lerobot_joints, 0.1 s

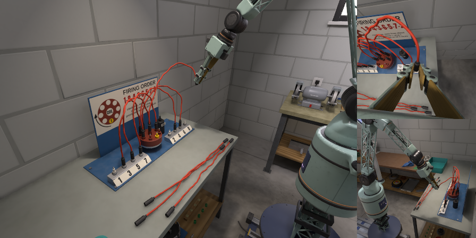R joints -5 18 121 22 15 -6, 769 98 359, 46 14 -88, -11 -97 -21, 15. Torso joints 143. Base. Camera 249 1042 661, 51 -73 -47, -81 -58 2
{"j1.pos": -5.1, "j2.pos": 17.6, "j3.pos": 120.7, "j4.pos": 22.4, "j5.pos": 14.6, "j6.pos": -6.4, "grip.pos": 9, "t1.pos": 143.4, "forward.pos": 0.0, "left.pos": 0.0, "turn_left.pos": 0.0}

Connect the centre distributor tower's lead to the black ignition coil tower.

{"j1.pos": -10.9, "j2.pos": 20.2, "j3.pos": 124.5, "j4.pos": 27.6, "j5.pos": 1.3, "j6.pos": -8.2, "grip.pos": 0, "t1.pos": 143.3, "forward.pos": 0.0, "left.pos": 0.0, "turn_left.pos": 0.0}
